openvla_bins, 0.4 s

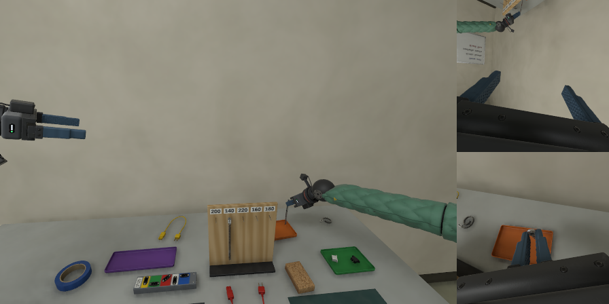R 294 243 996, -40 44 80, 84 -18 52, 11. L -375 -60 516, 74 4 67, -63 -33 70, 110. Base. Camera 727, 0 -94 -33

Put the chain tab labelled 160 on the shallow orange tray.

97 183 142 127 127 128 0 128 128 127 128 128 128 255 128 128 128
